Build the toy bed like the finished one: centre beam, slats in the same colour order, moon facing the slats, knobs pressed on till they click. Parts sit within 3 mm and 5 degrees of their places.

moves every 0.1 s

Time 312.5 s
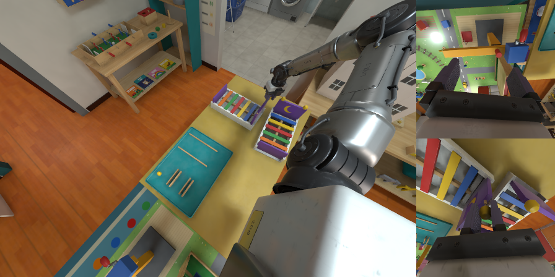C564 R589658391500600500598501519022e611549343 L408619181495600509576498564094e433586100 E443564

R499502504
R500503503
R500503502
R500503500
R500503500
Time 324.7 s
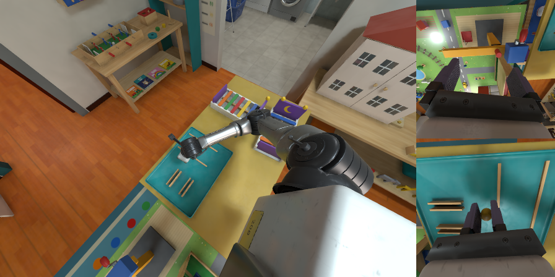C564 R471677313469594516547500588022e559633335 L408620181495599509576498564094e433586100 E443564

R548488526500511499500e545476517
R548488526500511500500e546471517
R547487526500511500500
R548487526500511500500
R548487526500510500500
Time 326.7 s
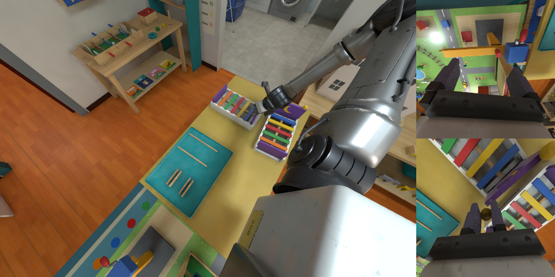C564 R568653365489594533595500532022e609537340 L408620181495600509576498564094e433586100 E443564

R509507505500502500500e509508497
R504506502e506507499
Re502505500
hold
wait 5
R499500501
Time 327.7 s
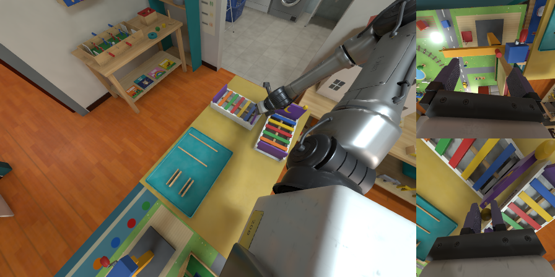C564 R570655365489594533595500531022e612540339 L408620181495600509576498564094e433586100 E443564

R498500504
R498501505
R499502505
R499503505
R499502505
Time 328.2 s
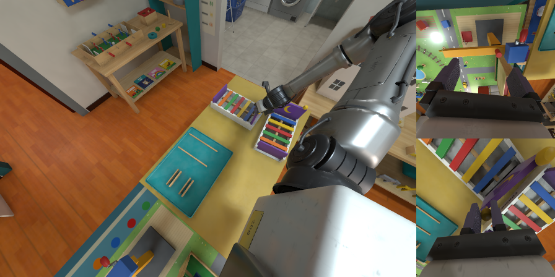C564 R569656368489594533595500531022e611541340 L408620181495600509576498564094e433586100 E443564

R498502503
R499503502
R500503501
R500503501
R500503500
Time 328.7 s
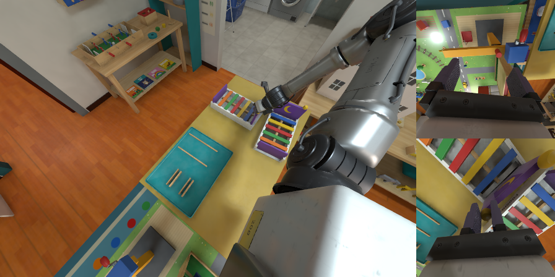C564 R569658369489594533595500531022e611542341 L408620181495600509576498564094e433586100 E443564

R500503500
R500503500
R500504500
R500504500
R500505500
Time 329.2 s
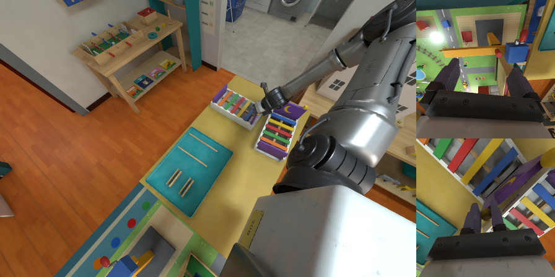C564 R569659369489594533595500531022e611544341 L408620181495600509576498564094e433586100 E443564

R500505500
R500506500
R500500499
hold
hold
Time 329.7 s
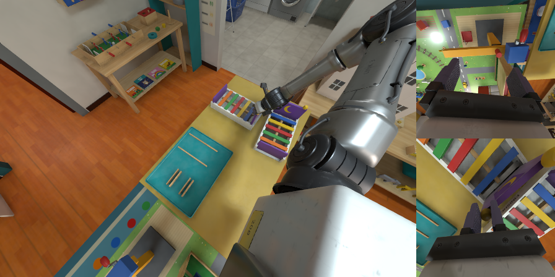C564 R569660369489594533595500531022e611544341 L408620181495600509576498564094e433587100 E443564

hold
hold
hold
R500500500500500500516
hold
hold
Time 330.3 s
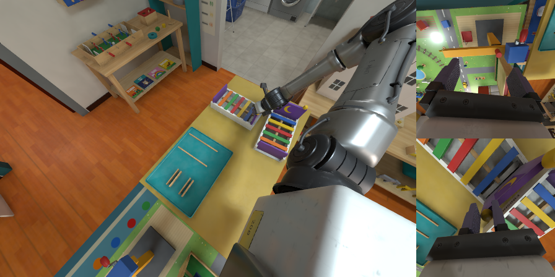C564 R569660369489594533595500531030e611545341 L408619181495600509576498564094e433586100 E443564

hold
hold
hold
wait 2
R501490499
R503479496
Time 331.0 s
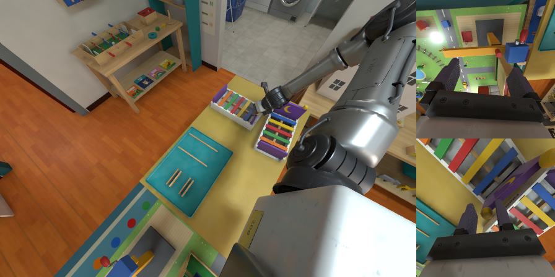C564 R569657368489594533595500531038e611543341 L408619181495600509576498564094e433586100 E443564

R507470489
R511466481
R516469473e517471470
R518476470e527482465
R515484473e525490469
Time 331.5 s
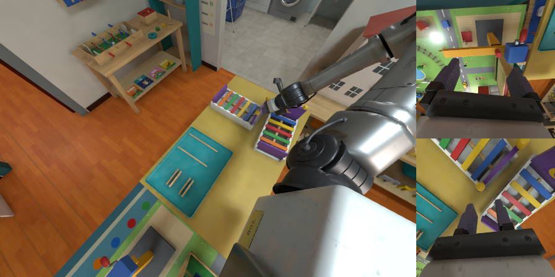C564 R577642356489594533595500531038e618528327 L408620181495600509576498564094e433586100 E443564

R510490482e514493480
R504495491e505495491
Re500498498
hold
hold
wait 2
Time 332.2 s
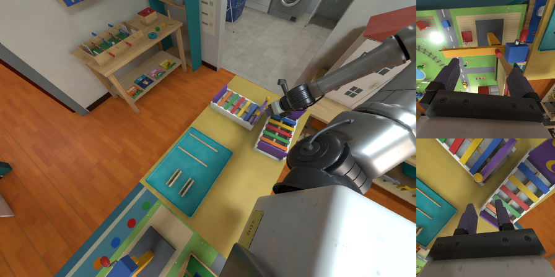C564 R578640353489594533595500531038e622526322 L408620181495600509576498564094e433586100 E443564

hold
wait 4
R501500500
hold
hold
hold
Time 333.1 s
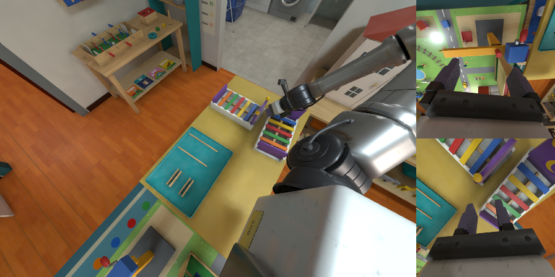C564 R578640353489594533595500531038e622526322 L408620181495600509576498564094e433586100 E443564

done
